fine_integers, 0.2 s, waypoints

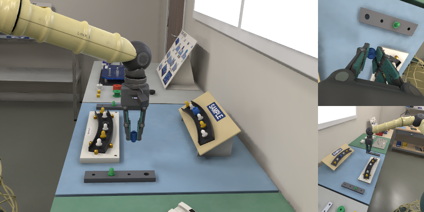R 860 -111 966, 1 -1 -100, -95 -30 0, 20. Camera 1125 -989 1391, -20 92 -35, 97 23 6
86033,-11115,96551,25277,-18596,173,1966

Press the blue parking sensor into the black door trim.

82534,-7225,96529,25291,-18589,62,1090
